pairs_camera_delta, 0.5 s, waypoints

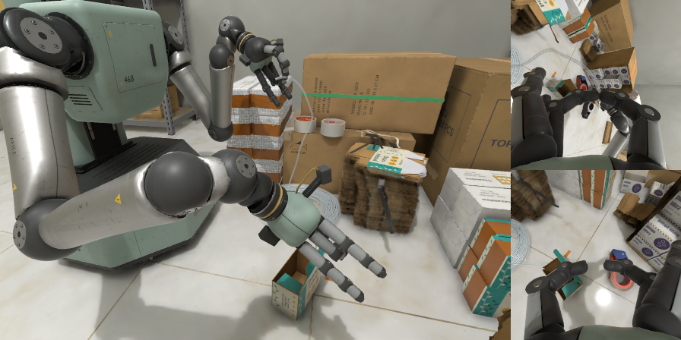R 139 129 455, 74 52 42, 27 34 -90, 21, tips 0 -20 129, 23 102 129, 0 18 130, -23 102 129. L 81 -240 666, 64 70 -32, 4 -45 -89, 0, tips 0 14 130, 23 -79 145, 0 -2 132, -23 -80 144. Camera 603, -3 -89 -46

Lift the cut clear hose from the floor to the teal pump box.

R: position x=+0 y=+0 z=+0 grip=+1 thumb thumb_x=+0 thumb_y=+0 thumb_z=+0 index index_x=+0 index_y=+0 index_z=+0 middle middle_x=+0 middle_y=+0 middle_z=+0 ring ring_x=+0 ring_y=+0 ring_z=+0 | L: position x=-23 y=+48 z=+1 rotation rx=-9.9 ry=-13.0 rz=+14.8 thumb thumb_x=+0 thumb_y=-9 thumb_z=-5 index index_x=+0 index_y=+0 index_z=+0 middle middle_x=+0 middle_y=+13 middle_z=-9 ring ring_x=+0 ring_y=+1 ring_z=+0
